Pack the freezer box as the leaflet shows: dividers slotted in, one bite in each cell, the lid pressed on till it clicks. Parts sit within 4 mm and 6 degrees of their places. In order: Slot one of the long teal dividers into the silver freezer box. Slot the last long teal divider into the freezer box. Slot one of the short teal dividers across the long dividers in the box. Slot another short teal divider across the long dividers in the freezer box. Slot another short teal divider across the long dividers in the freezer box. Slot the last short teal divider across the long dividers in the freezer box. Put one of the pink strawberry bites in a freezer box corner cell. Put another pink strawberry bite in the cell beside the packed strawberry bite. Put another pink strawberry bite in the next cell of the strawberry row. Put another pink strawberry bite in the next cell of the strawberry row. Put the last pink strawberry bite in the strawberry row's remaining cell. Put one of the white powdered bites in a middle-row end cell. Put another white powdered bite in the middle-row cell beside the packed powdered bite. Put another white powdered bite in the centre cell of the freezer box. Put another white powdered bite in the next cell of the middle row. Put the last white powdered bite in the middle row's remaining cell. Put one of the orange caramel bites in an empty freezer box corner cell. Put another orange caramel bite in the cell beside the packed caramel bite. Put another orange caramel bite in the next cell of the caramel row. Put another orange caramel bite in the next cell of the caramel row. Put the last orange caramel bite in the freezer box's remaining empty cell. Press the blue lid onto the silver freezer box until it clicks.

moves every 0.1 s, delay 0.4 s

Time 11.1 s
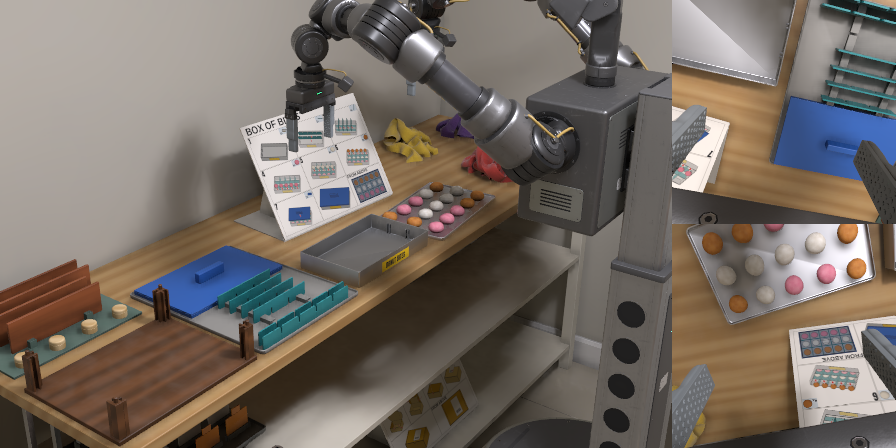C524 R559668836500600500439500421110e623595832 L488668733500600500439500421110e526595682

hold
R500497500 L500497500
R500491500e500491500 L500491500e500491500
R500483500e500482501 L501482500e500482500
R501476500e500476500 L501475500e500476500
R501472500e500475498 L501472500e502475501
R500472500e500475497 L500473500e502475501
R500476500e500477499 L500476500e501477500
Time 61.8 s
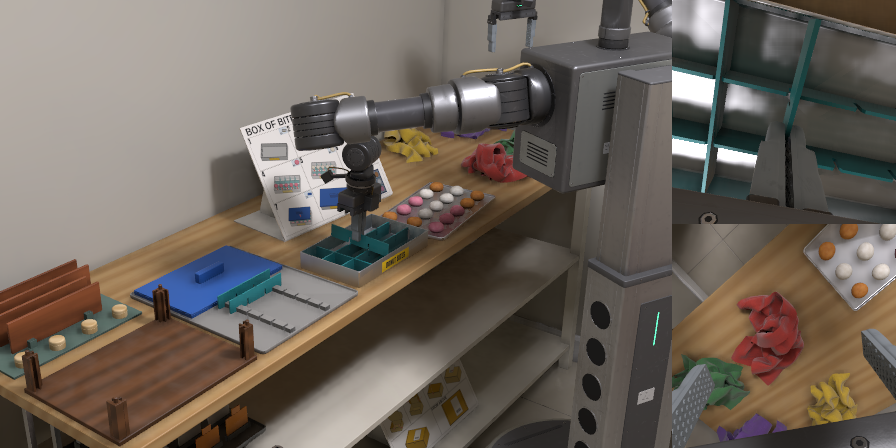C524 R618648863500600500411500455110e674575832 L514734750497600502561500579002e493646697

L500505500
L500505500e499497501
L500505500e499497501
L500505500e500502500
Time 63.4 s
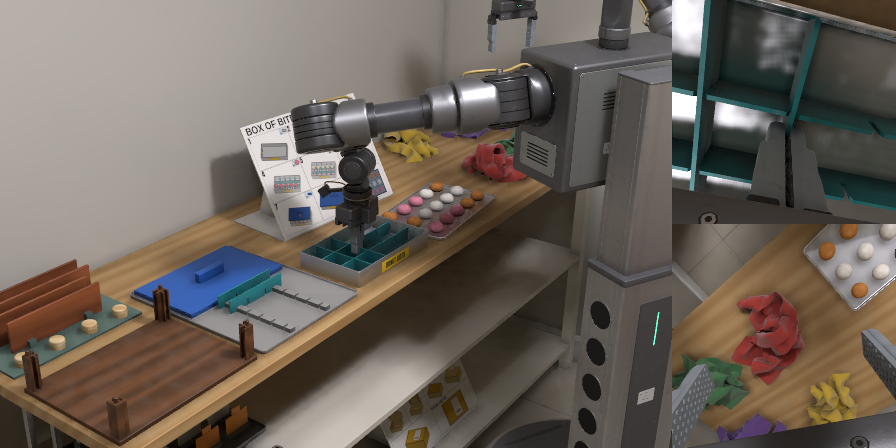C524 R618648863500600500411500455110e674575832 L514743751500600500561500579002e493649700

hold
L501492500
L501478500
L497471497500496500500
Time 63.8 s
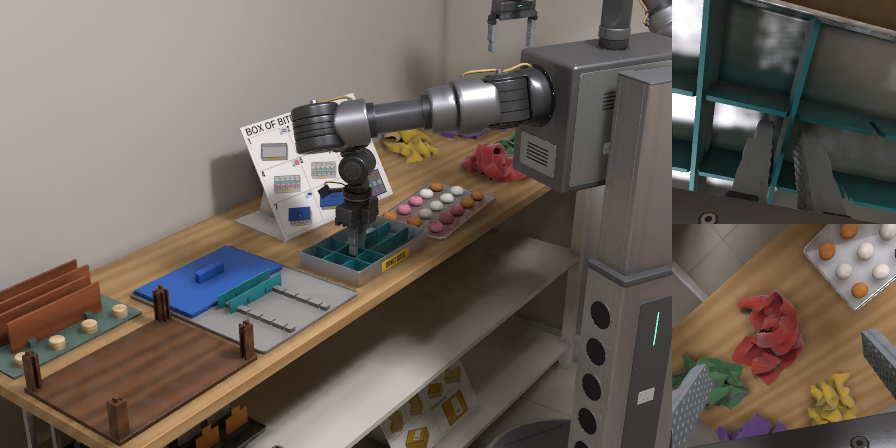C524 R618648863500600500411500455110e674575832 L514743751500600500561500579020e493649700

L489475490500489500500
L482485483500483500500
L478493480500481500500
L477498479500481500500
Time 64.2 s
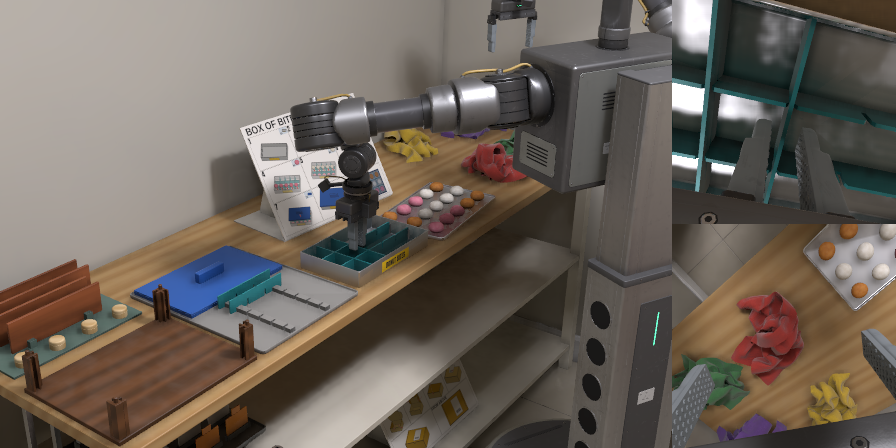C524 R618648863500600500411500455110e674575832 L514737751500600500561500579020e492647700

L476500478500482500500
L476500478500481500500
L476499479500481500500
L476499479500481500500
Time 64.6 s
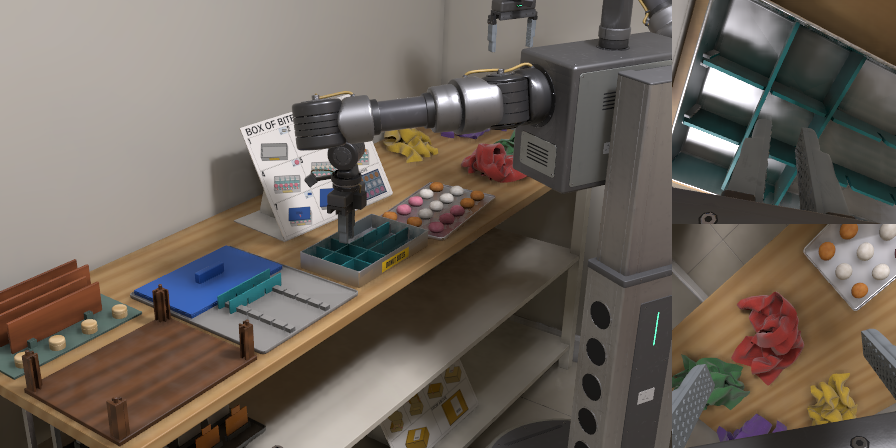C524 R618648863500600500411500455110e674575832 L506732744500600500541500591020e494643690

L476500479500481500500
L476500478500481501500
L476500478500481501500
L476500478500482500500
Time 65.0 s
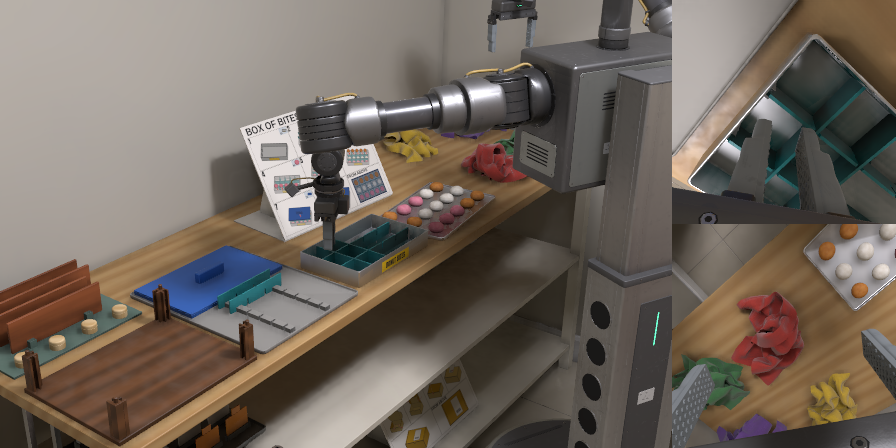C524 R618648863500600500411500455110e674575832 L496732735500600500514500599020e496641680

L476500478500481500500
L477499479500481500500
L476499479500481500500
L476500479500482500500
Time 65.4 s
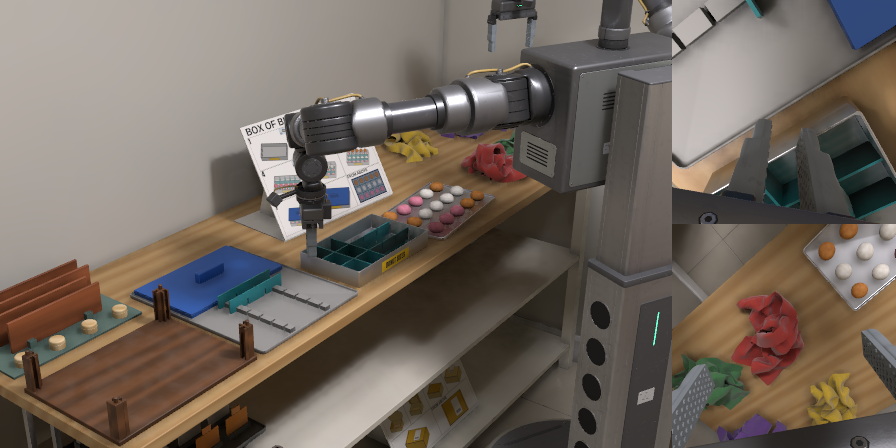C524 R618648863500600500411500455110e674575832 L486732726500600500487500599020e499640672

L476500478500481501500
L477500479500481501500
L476500478499481500500
L476501478500481500500
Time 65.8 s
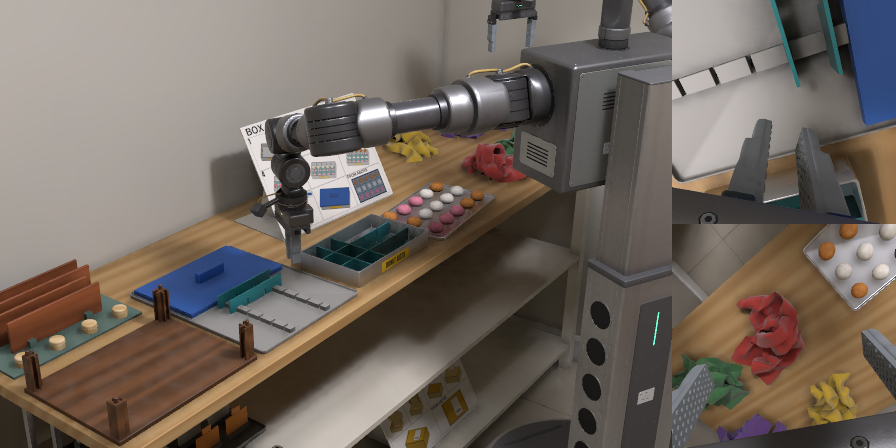C524 R618648863500600500411500455110e674575832 L476732717501600500461500592020e501638668

L476503479500481501500
L478505480500483501500
L481508483500488500500
L487509488500492500500
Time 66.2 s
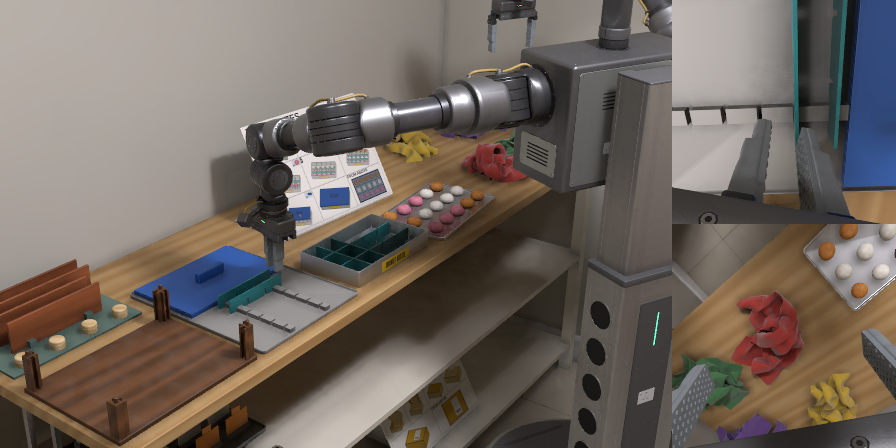C524 R618648863500600500411500455110e674575832 L467732708501600500437500578020e502638666

L494505494
L498501499
hold
hold
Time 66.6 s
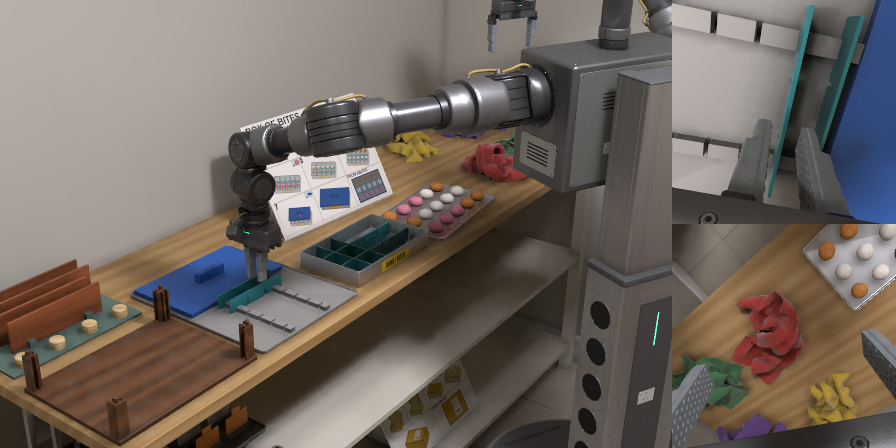C524 R618648863500600500411500455110e674575832 L458734700500600501422500563020e501638666

hold
L500508500
L500516500
L501518500
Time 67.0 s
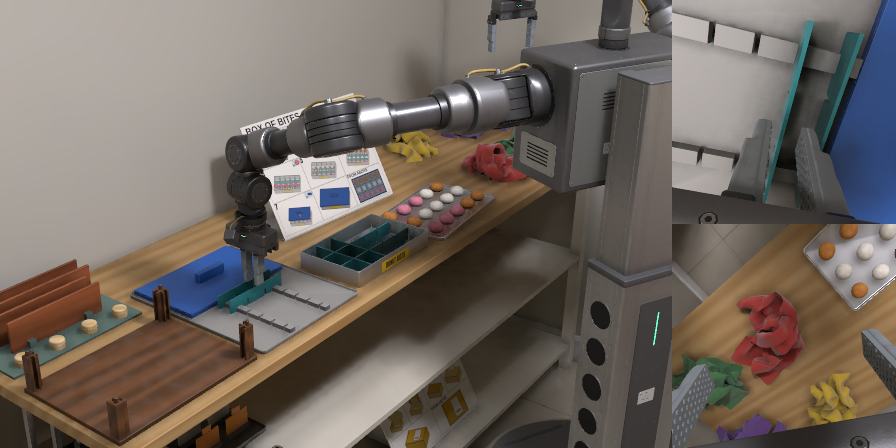C524 R618648863500600500411500455110e674575832 L457735699500600500421500561020e501638667

L501514500
L501507500
hold
hold
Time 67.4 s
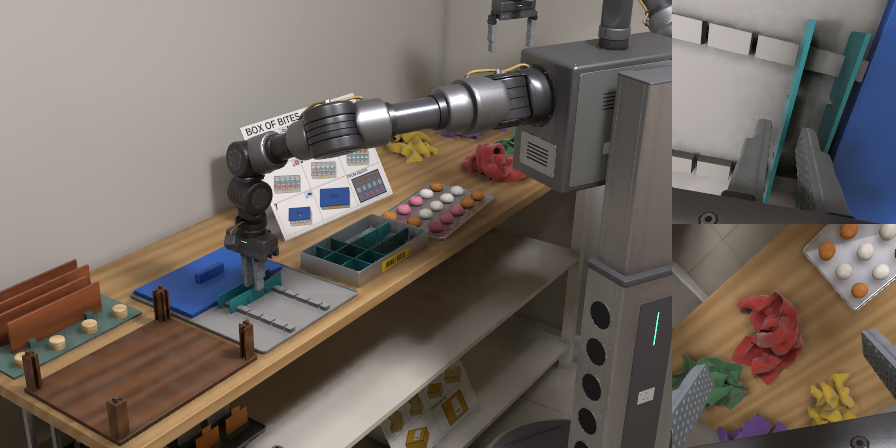C524 R618648863500600500411500455110e674575832 L457740699500600500421500561020e500639668

L500500500
hold
L500500500500500500480
hold
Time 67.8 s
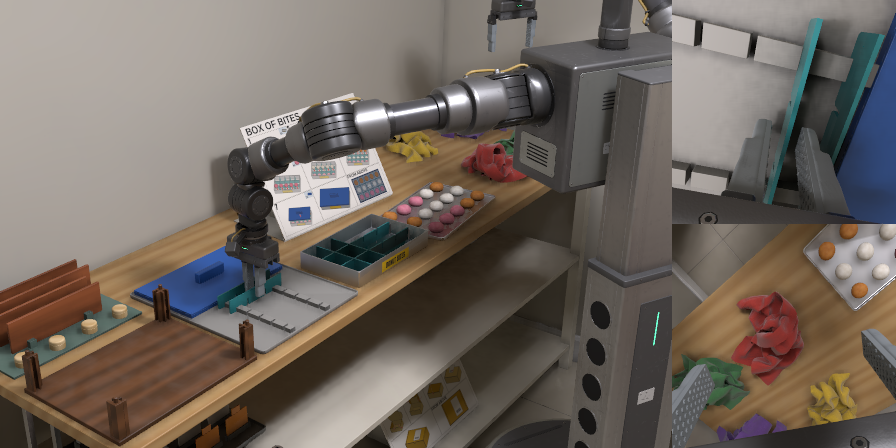C524 R618648863500600500411500455110e674575832 L457742699500600500421500561020e500640669

hold
hold
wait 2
L500491500
L500476500
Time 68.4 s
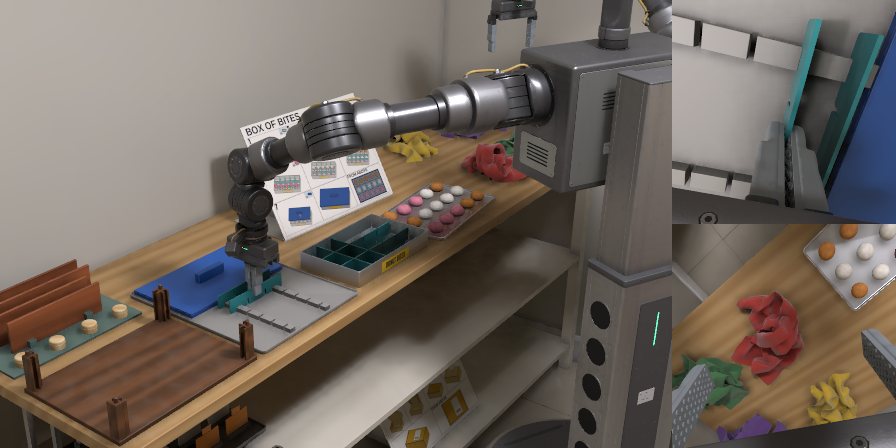C524 R618648863500600500411500455110e674575832 L457742699500600500421500561002e500640669

L505467504499503500500
L514467512499509500500
Re500499500 L522474519499514500500e504499492
L526483524500517500500
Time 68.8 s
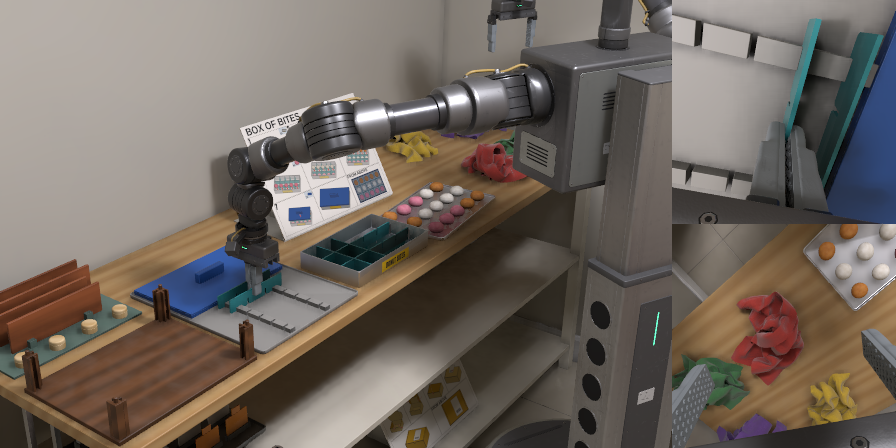C524 R618648863500600500411500455110e674575832 L457741699500600500421500561002e500640669

L527492526500519500500
L528497525499520500500
L528499526500520500500
L529499527500520500500
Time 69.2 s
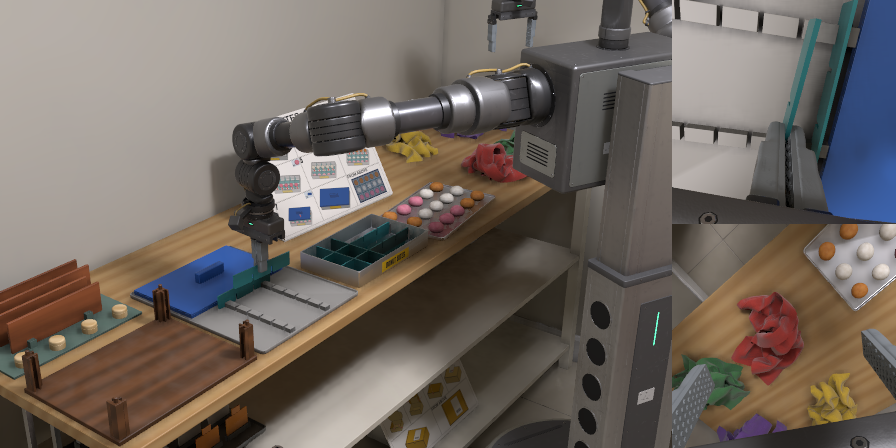C524 R618648863500600500411500455110e674575832 L462729703499600499428500570002e502637664

L529500527500519500500
L529500526500519500500
L528500526500519499500
L528500526500519500500
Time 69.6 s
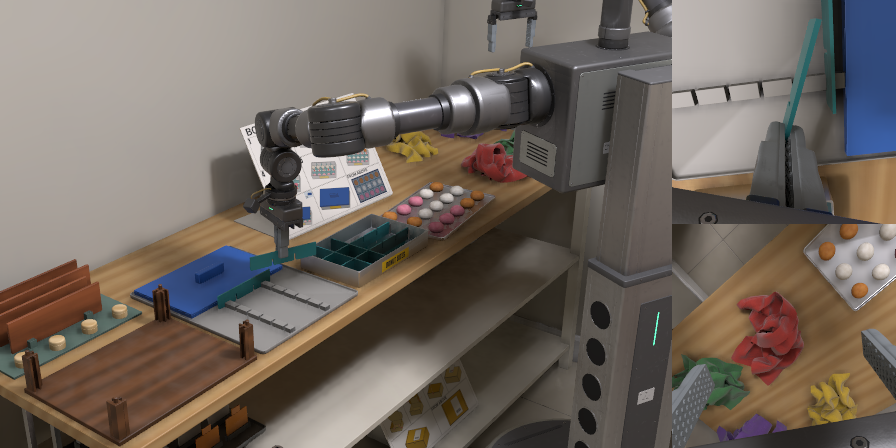C524 R618648863500600500411500455110e674575832 L473726714498600499450500587002e502637665

L529500527500520500500
L529500527500520500500
L528500526500519500500
L528500526500519500500
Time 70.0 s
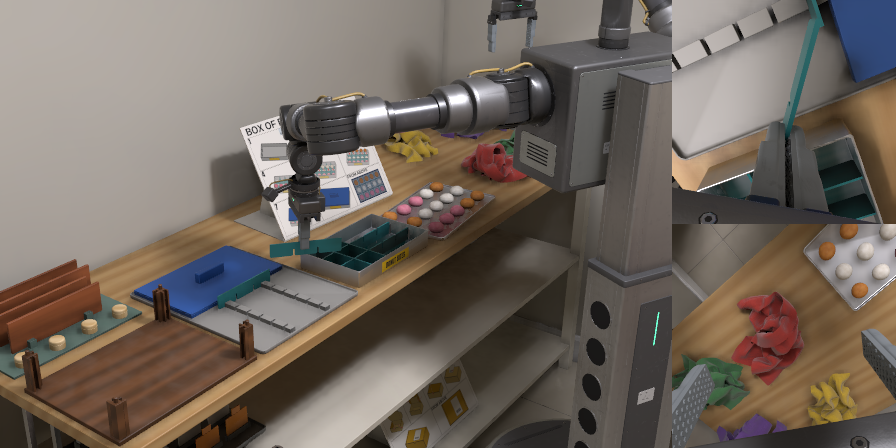C524 R618648863500600500411500455110e674575832 L485726725498600499476500597002e500638670

L528500527500519500500
L528500526500519500500
L529500527500520500500e493502535
L529500527500520500500e494498538
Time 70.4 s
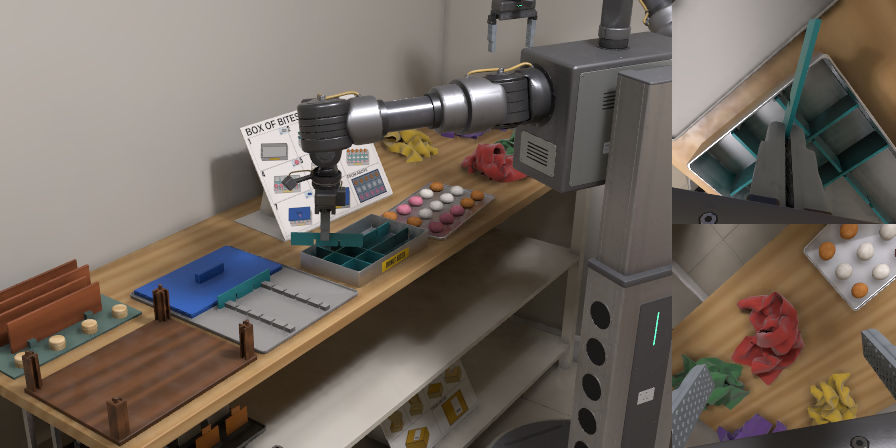C524 R618648863500600500411500455110e674575832 L497726736497600500504500600002e496640679

L529501527501519500500e495492539
L529503526501519500500e497492541
L525506523500517500500e499493541
L520510519500512500500e500496534
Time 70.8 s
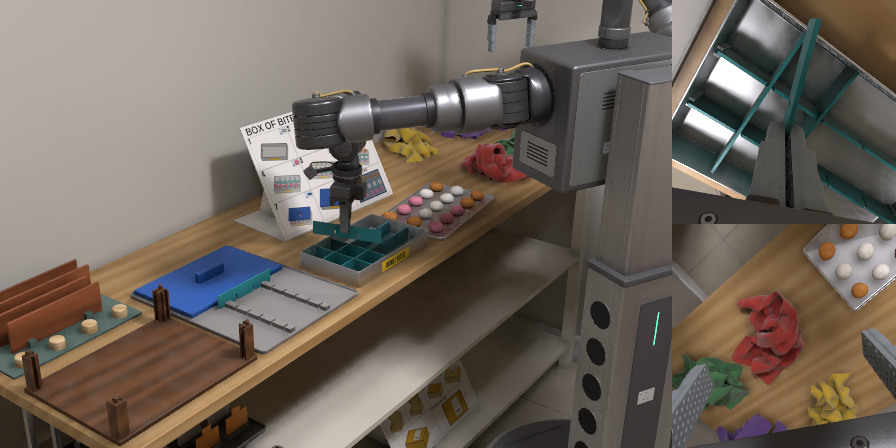C524 R618648863500600500411500455110e674575832 L508727747497600501532500595002e493642692

L514510513501507500500e501498523
L507506505
L502502500500501500500
L500500499
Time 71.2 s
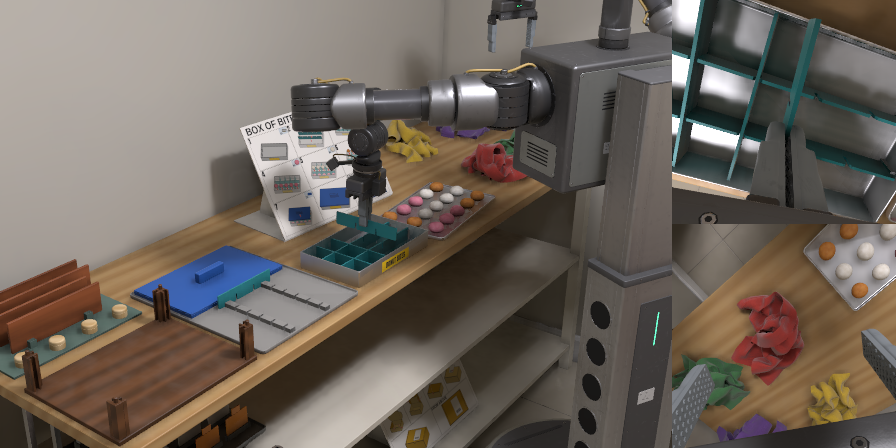C524 R618648863500600500411500455110e674575832 L520728758497600502556500583002e492639709

hold
hold
hold
L498499502
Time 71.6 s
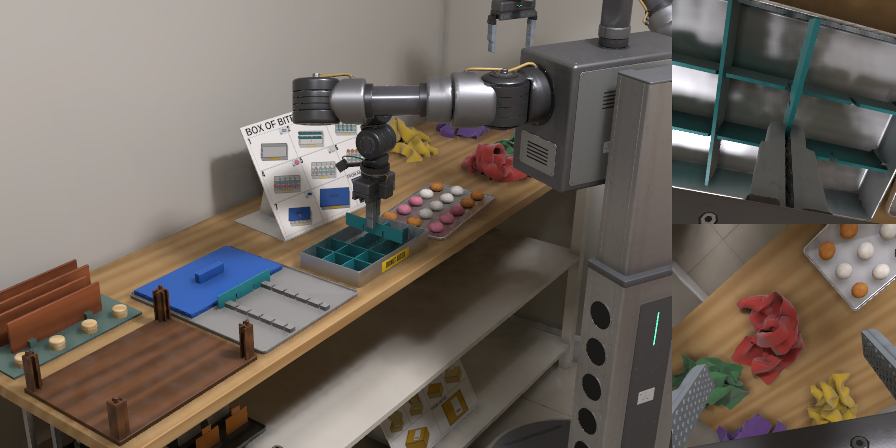C524 R618648863500600500411500455110e674575832 L523731761497600502561500579002e492639715

L497499503
hold
L499500501
hold
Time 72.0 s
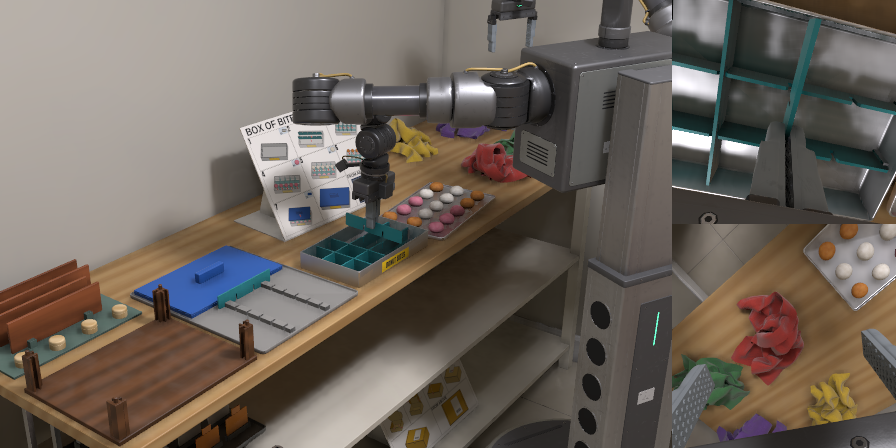C524 R618648863500600500411500455110e674575832 L523731761497600502561500579002e492639715

hold
hold
L500501500
L500502500
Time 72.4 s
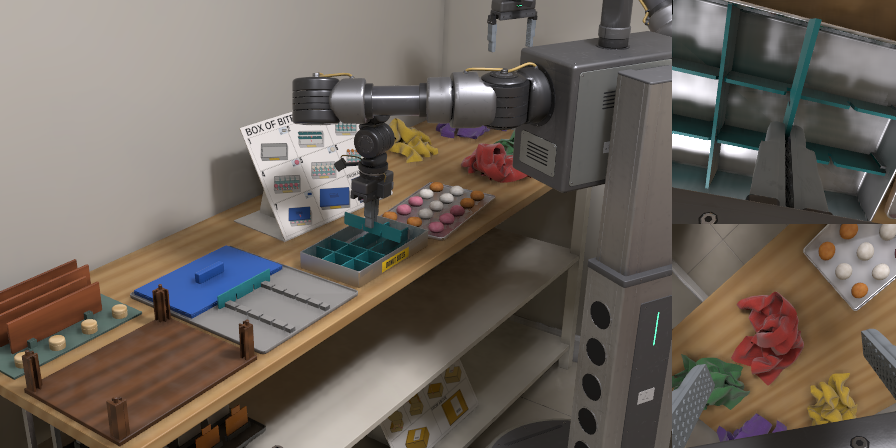C524 R618648863500600500411500455110e674575832 L522731762497600502561500579002e492639715

L500503499501500501500
L501504499
L501504499
L502504499
L502504498
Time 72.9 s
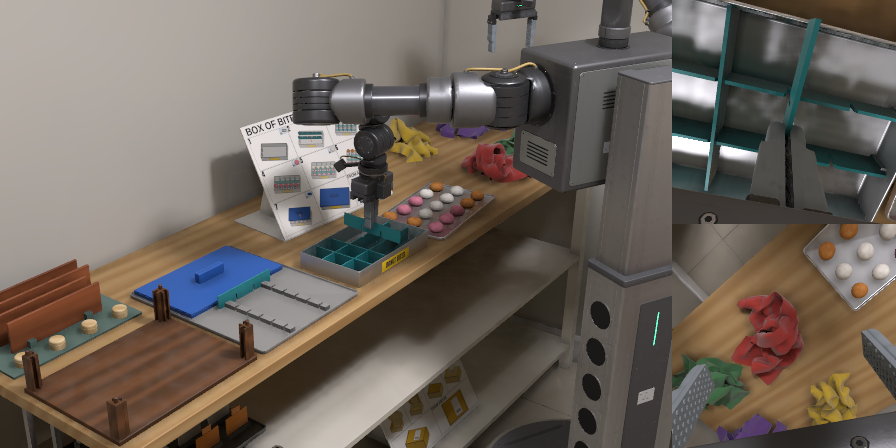C524 R618648863500600500411500455110e674575832 L522731762497600502561500579002e492639715

L502505499499500498500
L500505500498500497500
L499505501497500497500
L499505501498500498500
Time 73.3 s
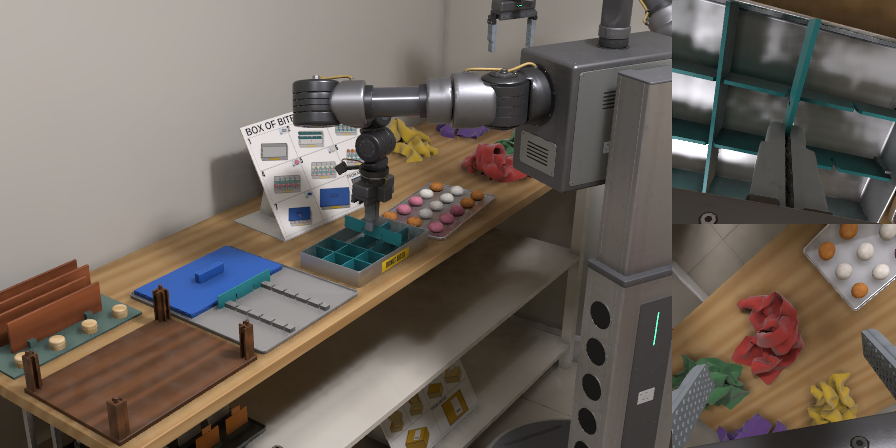C524 R618648863500600500411500455110e674575832 L523733762496600503561500579002e492640715

L500505500
L500505500
L500505500
L500505500
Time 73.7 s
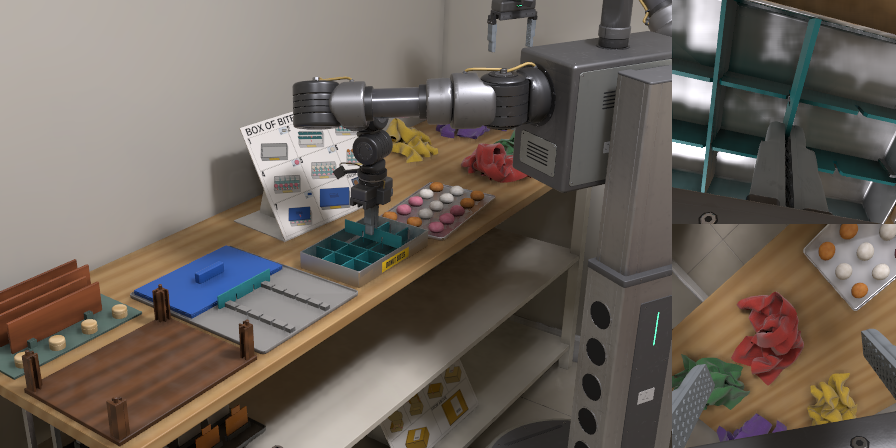C524 R618648863500600500411500455110e674575832 L523735762500600500561500579002e492641716

L500505500
L501505500
L501505500
L500505500
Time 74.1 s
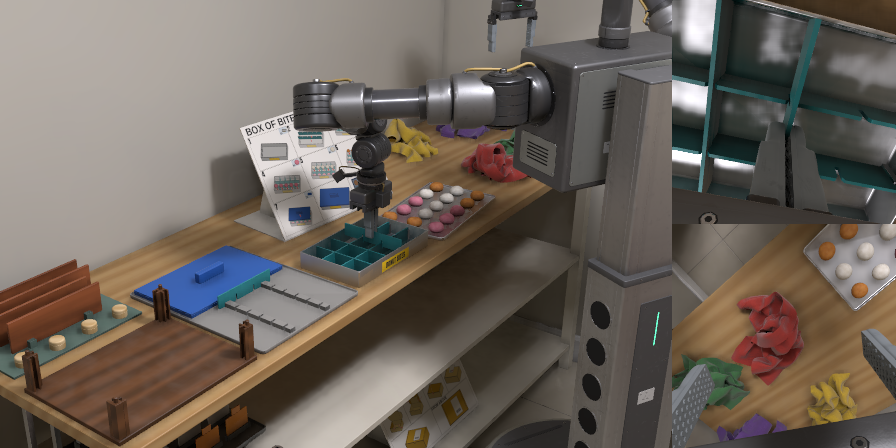C524 R618648863500600500411500455110e674575832 L522738762500600500561500579002e492642716

L500506500
L500506499
L500505500
L500504500
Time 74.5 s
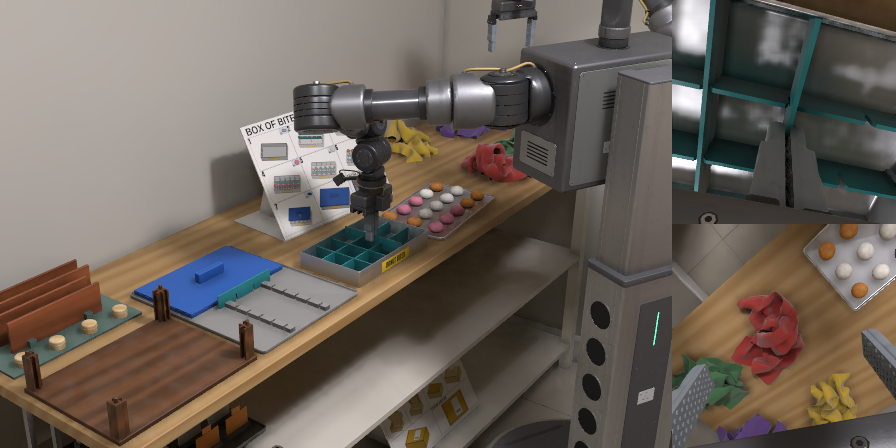C524 R618648863500600500411500455110e674575832 L523740762500600500561500579002e492644717

hold
hold
L500500500500500500518
hold
